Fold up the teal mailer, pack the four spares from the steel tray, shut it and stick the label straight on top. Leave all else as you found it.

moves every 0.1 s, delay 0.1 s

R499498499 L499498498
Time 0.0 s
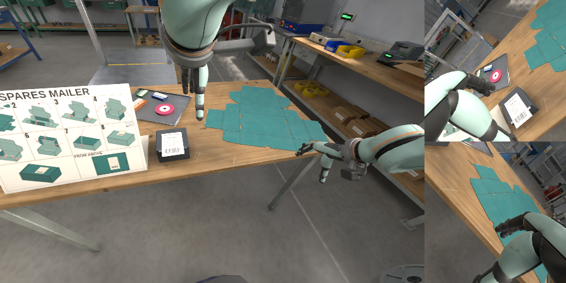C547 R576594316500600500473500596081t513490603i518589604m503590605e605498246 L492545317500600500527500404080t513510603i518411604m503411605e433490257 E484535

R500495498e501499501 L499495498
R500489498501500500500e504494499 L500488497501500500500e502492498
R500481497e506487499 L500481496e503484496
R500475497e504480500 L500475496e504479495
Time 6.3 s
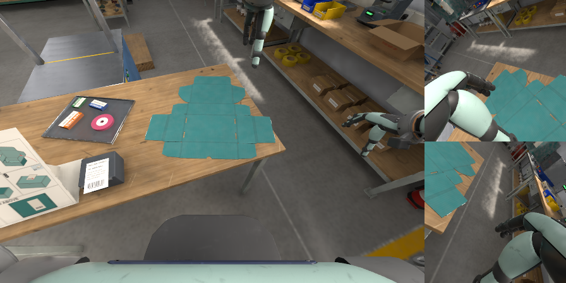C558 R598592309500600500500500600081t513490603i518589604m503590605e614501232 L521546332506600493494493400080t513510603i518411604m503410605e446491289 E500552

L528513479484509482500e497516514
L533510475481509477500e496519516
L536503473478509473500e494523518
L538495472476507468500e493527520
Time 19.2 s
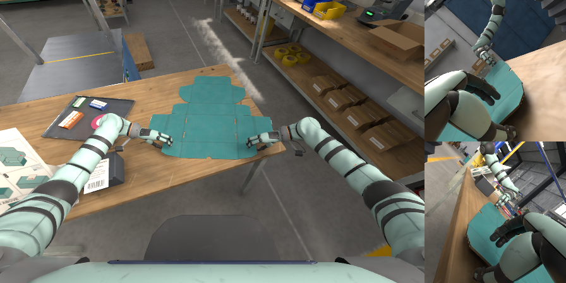C558 R543645333456590501410456503044t512511604i518568606m504567605e603598268 L447645337544590498410544503044t512489605i518432605m504432605e399602271 E500552

R483497500 L517496500
R482490500500500499500 L518489499501500501500
R483481499500500498500 L516481499501500503500
R482476499500501495500 L518476498500500505500
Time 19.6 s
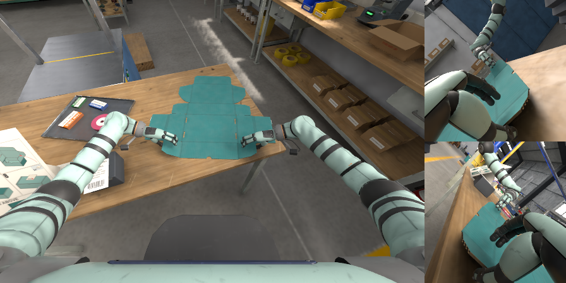C558 R536641334458591501409458503045t512510604i518568606m504567605e602597269 L454641337542591499409542503045t513490605i518432605m504432605e400602271 E500552

R478476499500500492500 L523475498500500508500
R472480500500500491500t501502500 L528480498500500509500
R468486501500500492500e491487522 L532487498500500508500
R466493501500500492500t501503500 L534494499500501507500
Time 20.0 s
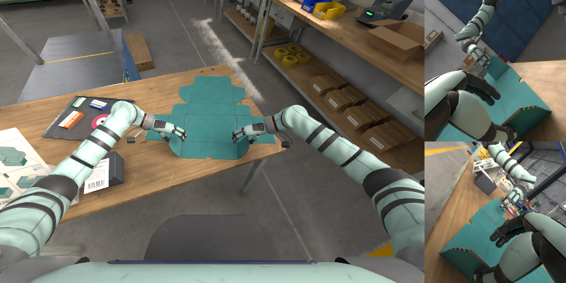C558 R524633334470595501405470504045t513509604i518568606m504567605e601592277 L466633337529596498404529503045t512490605i518432605m504432605e400600275 E500552

R465500500500500493500t500503500 L534501498501501507500t500498499
R468507500500500494500t500503500 L532508497501500505500t500497499
R472512500500500496500 L527512498500500503500
R480513499t500503500 L520513498500500502500
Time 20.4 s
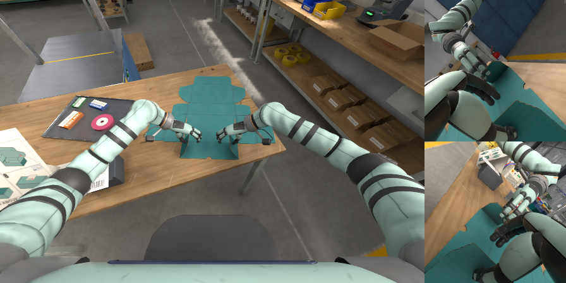C558 R510637335479598500402479504044t513511604i518568606m504567605e592592284 L479637336521598498402521504044t513489604i518432605m504432605e408601279 E500552

R487512499 L513512498
R491511499 L509511498t500498500
R494509499t499502500 L506509499
R497505499 L503505499t500499501
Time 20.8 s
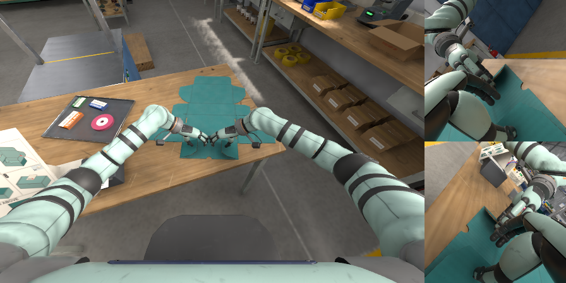C558 R506642335479598500402479504041t513512604i518568606m504565605e588595284 L484642336521598499402521504042t513488604i518432605m504434605e412603279 E500552

Rm500503500
Rt499500500m500504500
Rm500505500 Lm500496500
R499497498t500503500i500497500m500498500 L500497499t500497500i500503500m500502500
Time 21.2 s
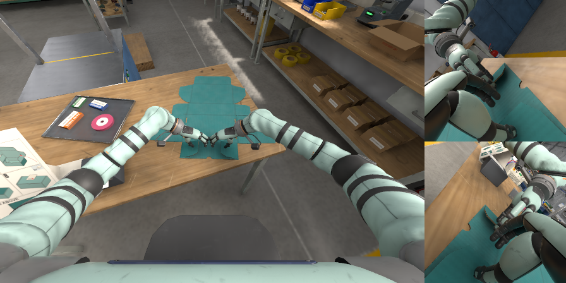C558 R506643335478598501402478504041t513513604i518568606m504565605e588595284 L484643336521598499402521504041t513488605i518432605m504435605e412603279 E500552

R503490498t500505500i500495500m500495500 L496490499t500495500i500505500m500504500
R509483499501499499500i500495500 L491484499i500505500m500505500
R513482499501499498500t500505500i500494500m500495500 L488482499501500501500t500495500i500505500m500505500
R513484499500500498500t500504500i500494500m500495500 L487483499t500495500i500505500m500505500
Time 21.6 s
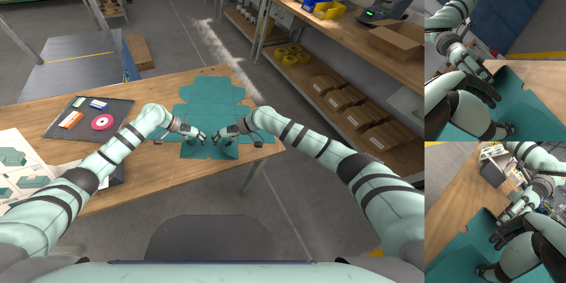C558 R509637335480598501402480503031t513517605i517562606m504560605e592592284 L480638336520598500402520504032t513483605i518438605m504440605e409601279 E500552

R514491499499500498500t500504500i500494500m500495500 L485490500500500502500t500495500i500505500m500505500
R516497498500500496500t500504500i500494500m500495500 L483497500500500504500t500495500i500505500m500505500
R517500498500500495500t500505500i500494500m500495500 L483499500500500505500t500495500i500505500m500505500
R517500499499500496500t500505500i500494500m500495500 L484500500500500504500t500495500i500505500m500505500
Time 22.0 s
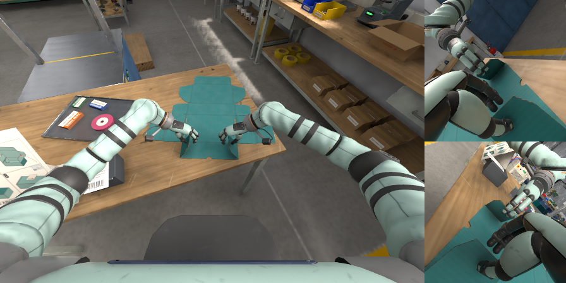C558 R516636334485599501401485504019t513522605i517554606m504553605e596589284 L473636336515599500401515504020t513478605i518444605m504446605e404598279 E500552

R517499499500500496500t500505500i500493500m500495500 L483500500500500504500t500495500i500506500m500505500
R517499498500500496500t500505500i500493500m500495500 L483500499500500505500t500494500i500506500m500505500
R517500498500500496500t500505500i500493500m500495500 L483499499500500505500t500494500i500506500m500505500
R516500499500500496500t500505500i500493499m500495500 L484499500500500504500t500494500i500506500m500505500
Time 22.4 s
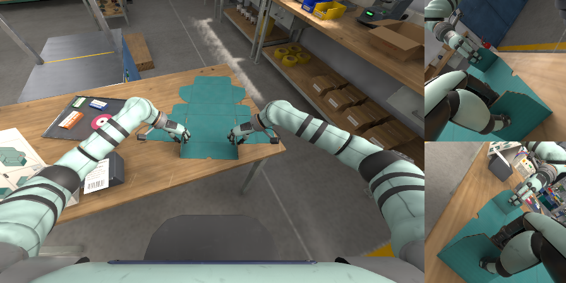C558 R524636334491600501400491504006t513528605i518546606m504547606e600586282 L466636336509600500400509503007t513471605i518451606m504453605e400596279 E500552

R510499499500500497500t500505500i500495499m500494500 L490499500t500494500i500506500m500505500
Rt500506500 L497499499500500501500t500494500i500506500m500504500
Rt500504499i500496499m500499499 Lt500495498i500503498m500501499
Rt501509496i499493497m500499498 Lt501489496i499506497m500502498
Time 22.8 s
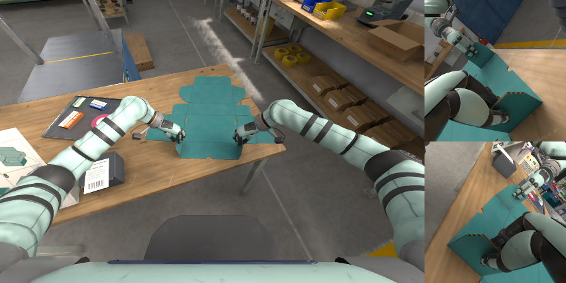C558 R527636334493600501400493504000t513531605i518543606m503543606e601585282 L463636337507600500400507503000t513468606i518456606m504456606e399595279 E500552

R500499499t501514494i499490496m500497497 Lt502485493i499507496m500504497
hold
Rt501514495i499490496m500496498 Li500509496m500506497
hold
Lt501486495
hold
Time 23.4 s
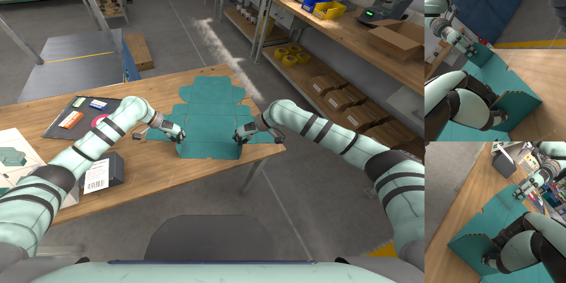C558 R527636334493600501400493504000t513532604i517542605m503543605e601585282 L463636337507600500400507503000t513467604i518456605m503456605e399595278 E500552

B500496504
B500486514
B500472528
B500459541
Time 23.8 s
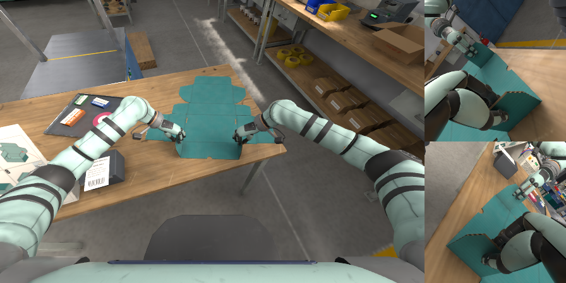C558 R528636334494600501400494504000t513532604i517542605m503543605e604585282 L464637337507600500400507503000t513467604i519456605m503456605e402595278 E500552

B501449550
B501444556
B501443558
B501445555
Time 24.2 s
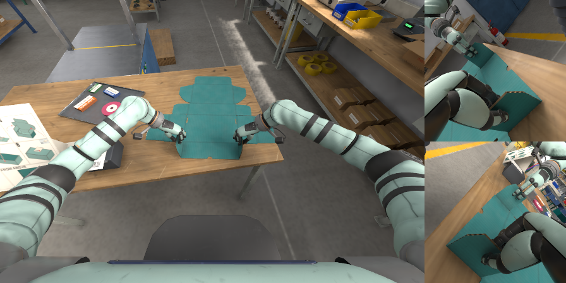C557 R527636334493600501400493504000t513532604i517542605m503543605e600585283 L463636337506600500400506503000t513467604i519456605m503456605e398595279 E500552

B501452548
B501463537
B500477523
hold
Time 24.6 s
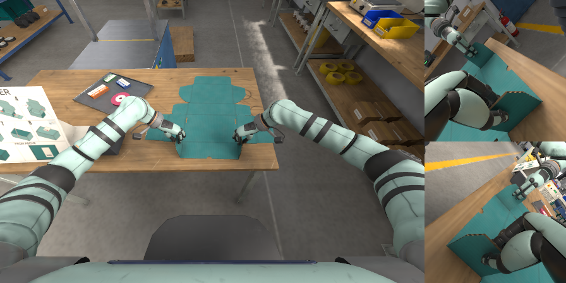C558 R526636334493600501400493504000t513532604i517542605m503543605e599585282 L462636337506600500400506503000t513467604i519456605m503456605e396595278 E500552

hold
hold
hold
hold
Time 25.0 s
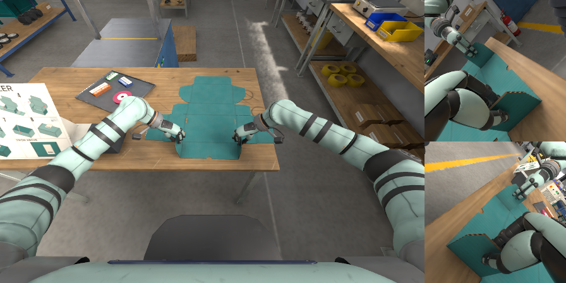C558 R527636334494600501400494504000t513532604i517542605m503543605e603585282 L463636337507600500400507503000t513467604i519456605m503456605e400595278 E500552

hold
hold
hold
hold
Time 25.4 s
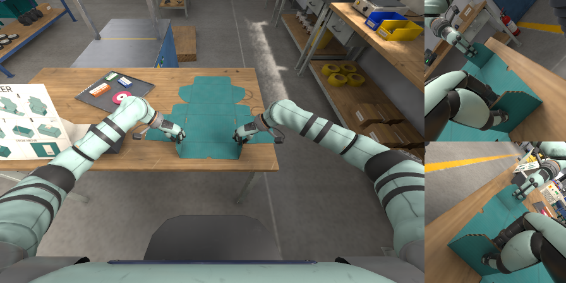C558 R527636334493600501400493504000t513532604i517542605m503543605e601585282 L463636337506600500400506503000t513467604i519456605m503456605e399595278 E500552

hold
hold
R501498491 L501498490
R501498481 L501498480
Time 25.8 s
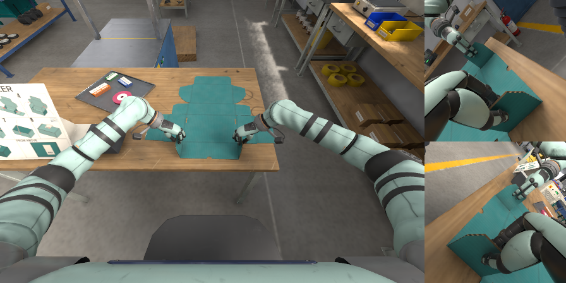C558 R527636333493600501400493504000t513532604i517542605m503543605e602585281 L463636335507600500400507503000t513467604i519456605m503456605e398595277 E500552

R502499472 L501499471
R502499466500499500500i500489496m501497499 L502499465500499500500
R502498463 L502498462
R502499462 L502498460
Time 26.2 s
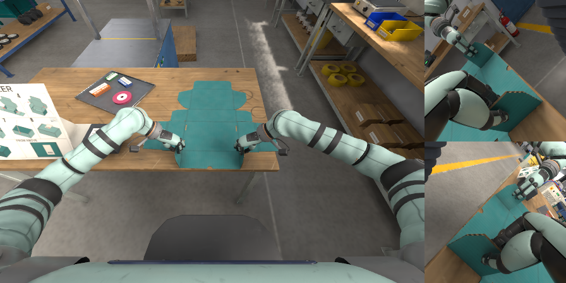C558 R528636319493600501400493503000t513531605i520541605m504543605e609585274 L464636321506600501400506502000t513467604i519456605m503456605e391597268 E500552

R503499461499499500500 L502499460
R503499461499498500500 L502499460499499500500e489505475
R502499462 L502499461
R502499465 L502499463
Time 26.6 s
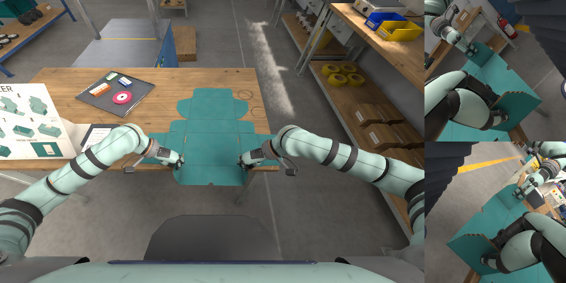C558 R529636302494600501400494502000t514531605i521541605m504542605e616584266 L464636304506600501400506501000t513467604i519456605m503456605e385599257 E500552

R502499471500499500500 L502499470
R501499479 L501499478
R500499489 L501499488
hold
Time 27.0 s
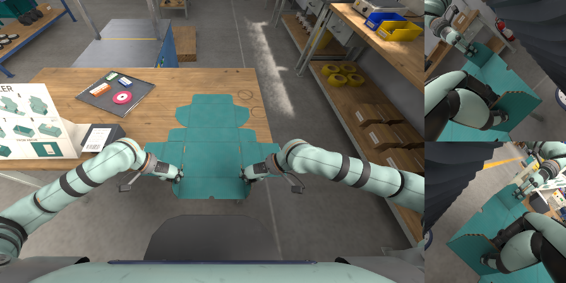C557 R529636294493600501400493502000t514530605i521540605m504542605e618584261 L465636294506600500400506501000t513467604i519456605m503456605e383599252 E500552

R500499499
hold
Rt501516494i495490495m500499499
hold
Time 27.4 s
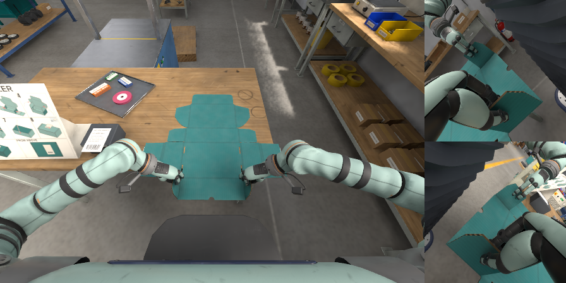C558 R529636293494600501400494501000t514530605i522540605m504542605e618584261 L465636294506600500400506501000t513467604i519456605m503456605e383599251 E500552

hold
Rt501517494m500498499
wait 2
Rt501509498i497495498m500499500 Lt501492498i499504499m501503499
Rt500501500i500501500m500501500 Lt501500500i500501500m500501500
Rt500499500 Lt500501500i500499500m500499500
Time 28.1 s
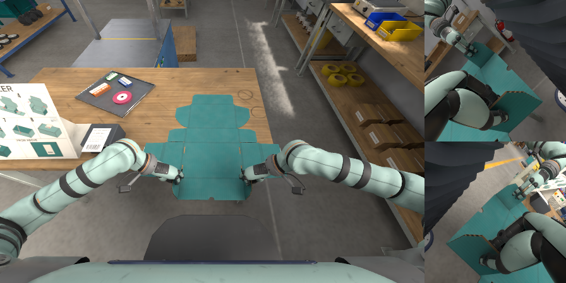C558 R529636293494600501400494501000t515528605i521539604m504541604e618584261 L465636294506600500400506501000t513467605i518456605m503455605e383599252 E500552

Ri501502501m500502500 Lt500501500i500498500m500498500
Rt500499499i501503501m500503500 Lt500501499i500497499m500497499
Rt500499499i501504501m500504500 Lt500502500i500497500m500497500
Rt499493499i501514500m500510501 Lt500508500i500492500m500492500
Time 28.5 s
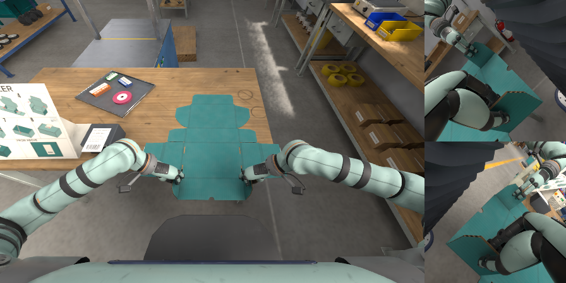C558 R529636293494600501400494501003t515526605i521541605m504544604e618584261 L465636294506600500400506501003t513469605i518454605m503453605e383599252 E500552

Rt499488499i499521501m500515501 Lt500513500i500487501m500487501
Rt499485500i499520500m500515501 Lt500516499i500483500m500485500
R500499498t499488500i498517500m500515501 Lt500513500i499486500m500486500
Rt499494500i497509499
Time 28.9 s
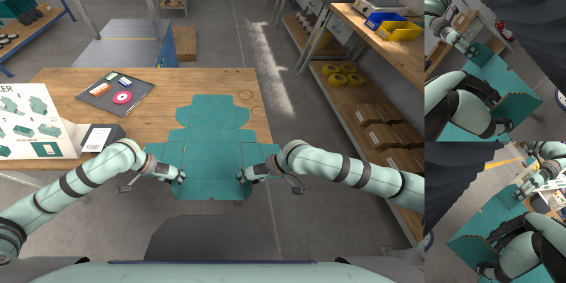C558 R529636293494600501400494501034t513513605i521561606m504559605e618584261 L465636294506600500400506501032t513483604i518438605m503439605e383599252 E500552

Rt500499500m500506500
Rt500501500
hold
hold
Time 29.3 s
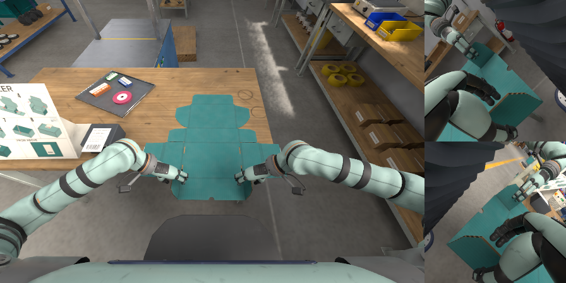C558 R529636293494600501400494501044t513511605i518568605m504568605e618584261 L465636294506600500400506501044t513489605i518433605m503432605e383599252 E500552

hold
R500498505 L500498505
R500497516 L500497515
R500496523499501500500 L500497523
R500496524 L500497525
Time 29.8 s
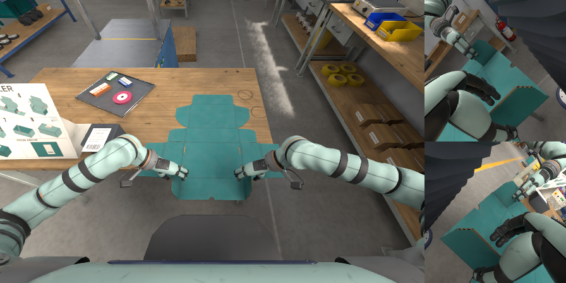C557 R529635299494600500400494502044t513511605i518568605m504568605e617583265 L465636300506600500400506501044t513489605i518433605m503432605e384598256 E500552

R503497528500501502500 L498496528501499498500e508501514
R509497534501500505500 L493496534501499495500e509502512
R513497539501500508500 L488497539500500492500e509501513
R516498542501500510500 L485498542500500490500
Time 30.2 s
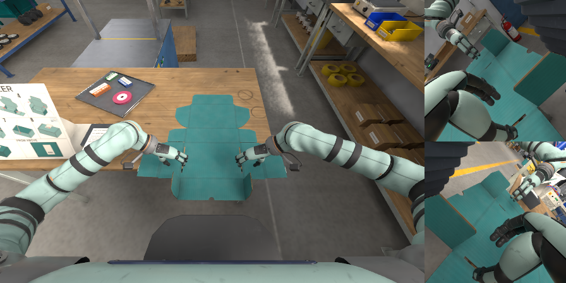C557 R532635314486599500401486502044t513511605i518568605m504568605e615583268 L463635315514599499401514501044t513489605i518433605m503432605e388598263 E500552

R517500544501500510500 L484500544501500490500
R517501543501500510500 L483501544501500490500
R518501543501500510500 L482501544501500490500
R519502543501501510500 L482502544501500490500
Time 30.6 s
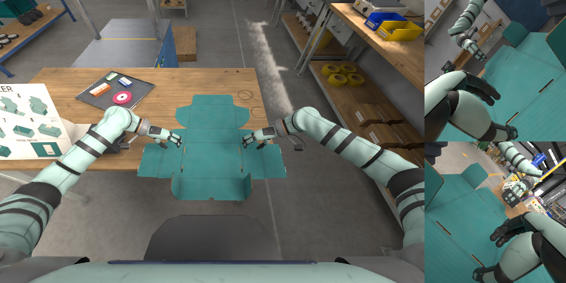C558 R540635334470595500405470501044t513511605i518568605m504568605e608588273 L456635335530595499405530501044t513489605i518433605m503432605e394598271 E500552

R519503543500501510500 L482502544501500490500
R519503543500500510500 L481503544500499490500
R514502532501500507500 L486502533500499493500
R506501513 L495500513
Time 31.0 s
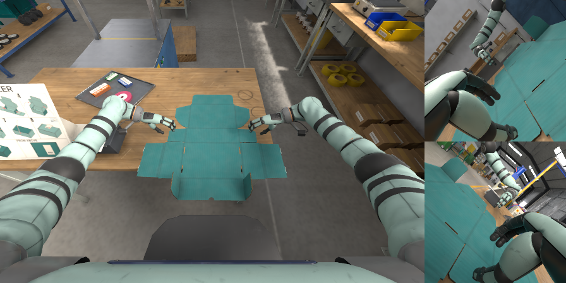C558 R547637351456590500410456501044t513511605i518568605m504568605e595589284 L449637353544590498410544501044t513489605i518433605m503432605e407592286 E500552

hold
L499497497501500501500
L499498498
R500499499500500500500
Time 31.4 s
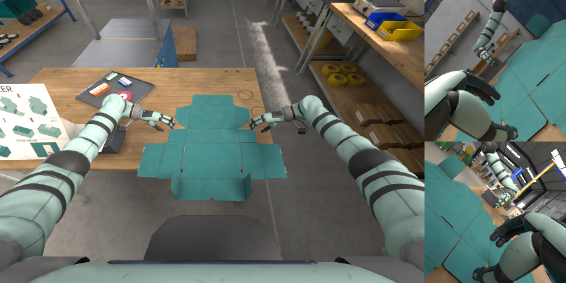C558 R548637352456590501410456501044t513511605i518568605m504568605e595589285 L449637354544590499410544501044t513489605i518433605m503432605e407592287 E500552

hold
hold
R498507499e489508502 L502507498
R496516499e481511504 L503515497
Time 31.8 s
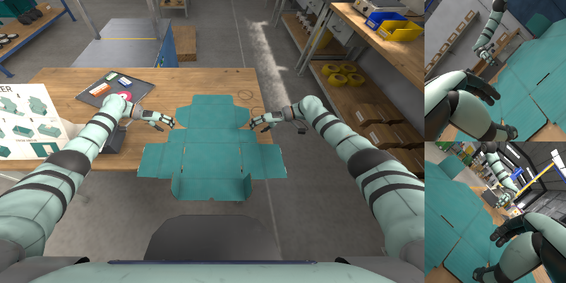C558 R547638352456590501410456501044t513511605i518568605m504568605e593590285 L449639354544590499410544501044t513489605i518433605m503432605e408592287 E500552

R495519500e480508506 L503518498
R495517500e482503508 L504517499
R493511499e487502506 L507511499
R491502499 L509502499
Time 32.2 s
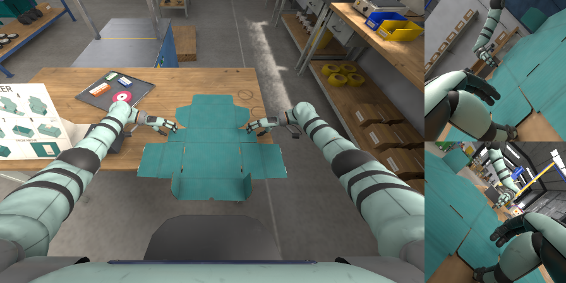C558 R545646353456590501410456501043t513512604i518568605m504568605e586593287 L451646354544590499410544501043t513488605i518433605m503432605e414593290 E500552

R490500498 L510501497
R490501499 L509500498
L507501499t500499500
R495502499
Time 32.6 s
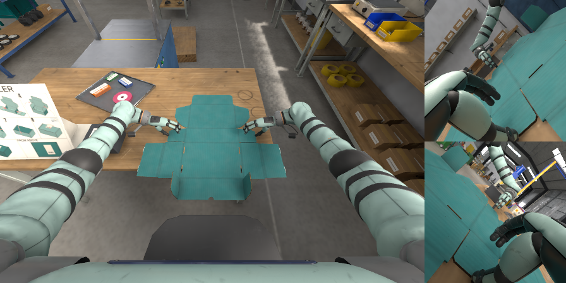C557 R542645354457590501410457501049t512506604i518568605m504568605e586593288 L454645355543590499410543501048t512493605i518433605m503432605e414594290 E500552

R496499500t500506500 L503499499t501495500
R496495499t501507500 L503495499t501494500
R496491499t500508500 L503491499t501493500
R497486498t500510500 L503486498t500491499
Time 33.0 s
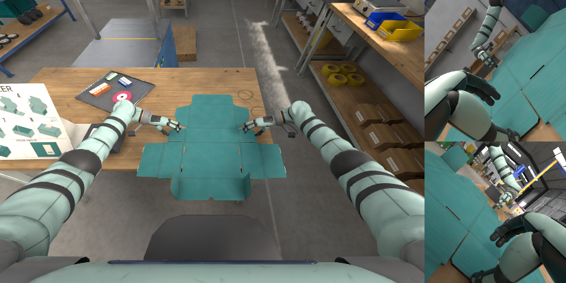C558 R542644353457590501410457502050t513505604i518568605m504568605e587593286 L454644354543590499410543501050t513495605i518433605m503432605e412594288 E500552

R496483497t500512500 L504484497t500489499
R495483497t500513500 L505483497t500487499
R494484498t501514500 L506483498t501486499
R492485499t502514499 L508485499t502486499
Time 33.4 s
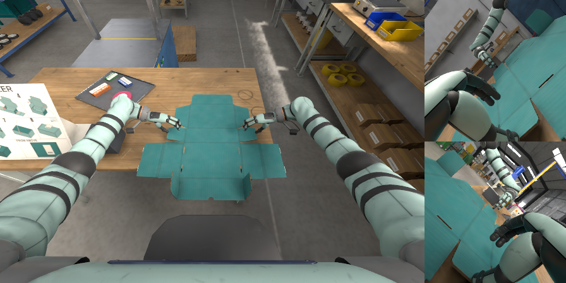C558 R541638353457590501410457502048t511506605i518568605m504568605e590592285 L455637354543590499410543501049t512494604i518433605m503432605e409594287 E500552

R490485500t502514499 L510486499t502485499
R491487499t502515499 L508487499t502485499
R503494499t502515499 L497494498t502484499
R516503499t503514499 L485503498
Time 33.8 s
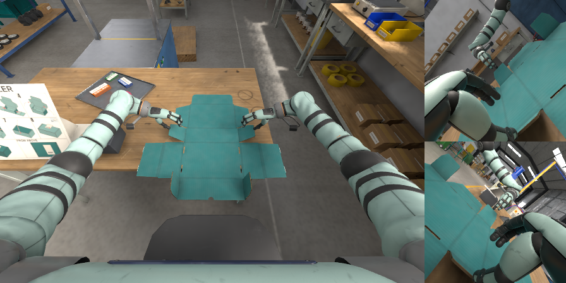C558 R540633353457590501410457501040t512515604i518568605m504568605e592591285 L456633354543590499410543501040t513485604i518433605m503432605e408593287 E500552

R519514499t502507499 L480514499t501494500
R517522498t500494500 L483523499t500506501
R508523498t499490501 L492524498t499510501
R500519498 L499519498
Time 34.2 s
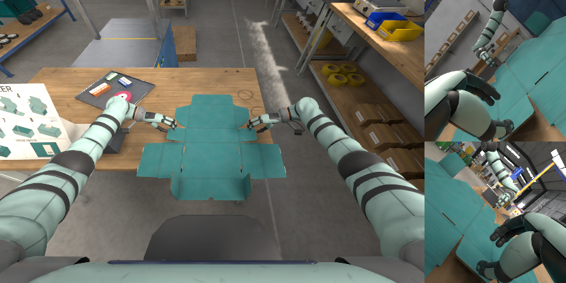C558 R546642353456590501410456501039t513516604i518568605m504568605e589592286 L450642354544590499410544501039t513484604i518433605m503432605e411593288 E500552

R499510498500500499500 L501510499
R500502499
Rt500499500
hold
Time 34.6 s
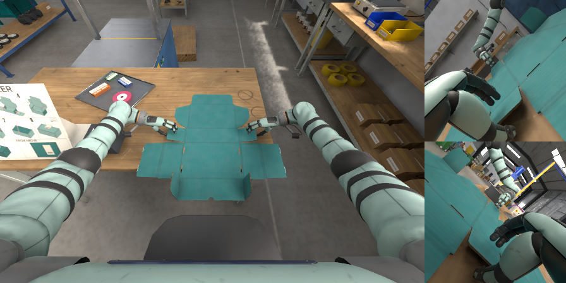C558 R546645353456590501410456501043t513512605i518568605m504568605e587593286 L450645354544590499410544501043t513488604i518433605m503432605e413593289 E500552

hold
hold
L501498498
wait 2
R491498499 L508497498
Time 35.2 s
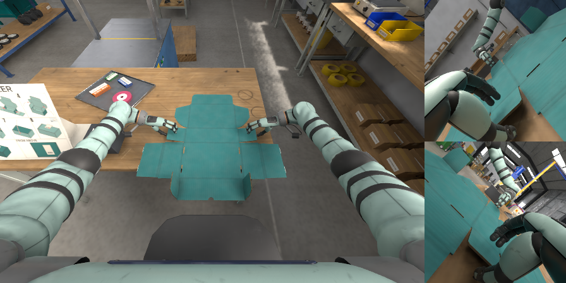C558 R546645353456590501410456501043t513512605i518568605m504568605e587593286 L450645354544590499410544501043t513488604i518433605m503432605e413593289 E500552

R483497500 L516495499
R482490500500500499500 L517488499500500501500
R483482499500500498500 L517480499500500503500
R481477498500500495500e509493501 L519476498501500505500
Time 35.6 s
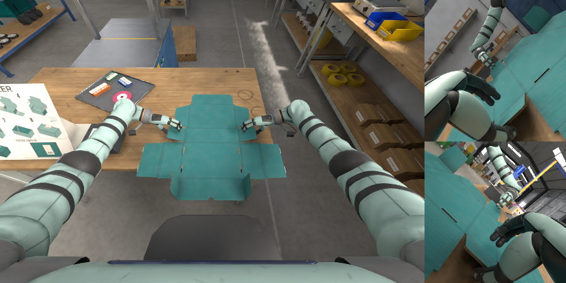C558 R538642353458591500409458502045t513510605i518568605m504568605e587593286 L457641354541591499409541501044t513489604i518433605m503432605e412595287 E500552

R478475498500500492500 L523475498501500507500
R473479499500500492500 L528481498500500508500
R468485500500500492500 L532487499500500508500t500499501
R465493499500500492500 L534495499500500508500
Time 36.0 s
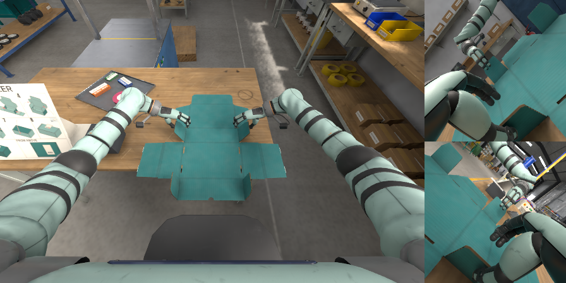C558 R527634353470595500405470502045t513510605i518568605m504568605e588589289 L469633354530595500405530502045t513490604i518433605m503432605e412593289 E500552

R465500499500500493500t500502500 L534502498500500507500e516495510
R467506499500500494500 L531507498500500505500t500498500
R472511499500500496500 L527512498500500503500
R479513499 L519513499t501497499
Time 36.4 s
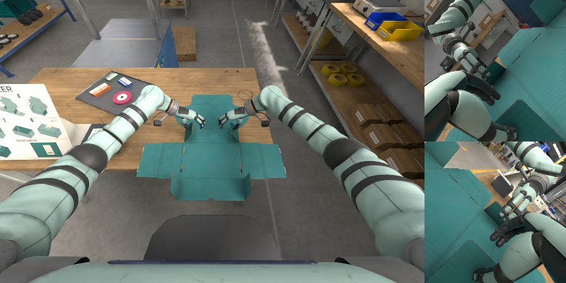C558 R513637354479598500402479502045t513510605i518568605m504568605e579589293 L482637354521598499402521502045t512490605i518433605m503432605e419593292 E500552

R486513498t500503500 L513512499
R491511498501500500500 L509510498
R494509499 L506509498
R497505499
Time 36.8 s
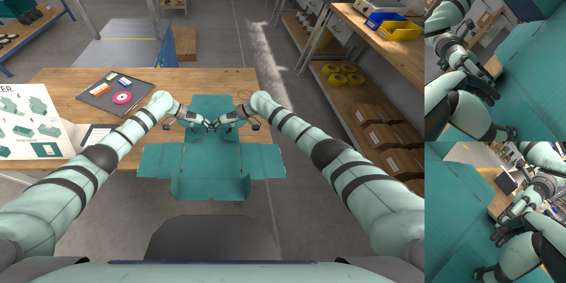C558 R509643354479598500402479501041t513512605i518568605m504565605e574591293 L486642354521598499402521501041t513488604i518433605m503435605e424594292 E500552

Rm499504500 L502500498501500501500
Lm501495500
Rt499500499m499505500 Lt500501501
R499495498t499498499i500501500m499508500 L500496499t500502501i500498500m501492500
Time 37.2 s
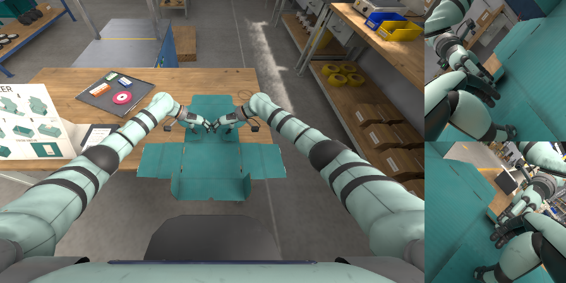C558 R509643354479598500402479502041t513512604i518568605m504564605e574591293 L486643354521598500402521501040t513487604i518433605m503436605e424595292 E500552

R508481498t499491499i500507500m499515499 L492481498t500509501i500493500m501485500
R518466498t500488500i500509500m500518499 L482466498t500512500i500491500m501483499
R527461497500500499500t500489500m500509500 L473463498t500512499m500491499
R527465495500500498500t501496500m501500500e529482499 L468466496499499499500t500504499i500497500m499500500
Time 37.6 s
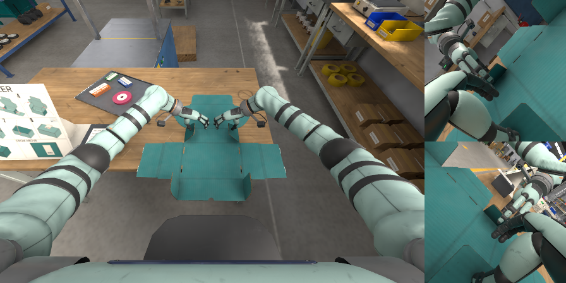C558 R516632353479598501402479502064t512502604i518576605m503581605e583587292 L479632353521598500402521501064t513499605i518424605m504420605e415591291 E500552

R510478484499504497500t501500500m500496500 L463476485500495496500m499504501
R489492471498508495500 L459487473502490493500t500498500
R478501465499509494500 L458493464503488491500
R475505464499509495500 L460496459503488491500
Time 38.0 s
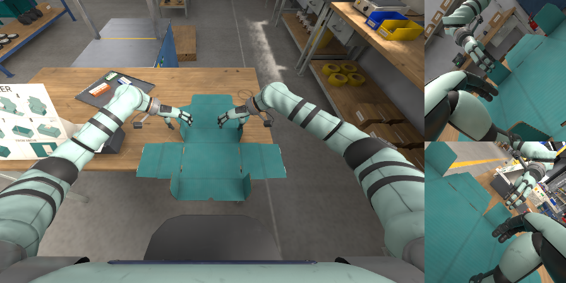C558 R514627343487599502402487512062t513502604i518576605m503577605e593584289 L463625344529596506405529489062t513498604i518423605m503423606e395594276 E500552

R476511467498509495500 L465499456503488491500
R476517472498509495500 L470501455502488491500
R476522476499510495500 L474504453502488491500
R478525479499509495500 L477507451503488491500
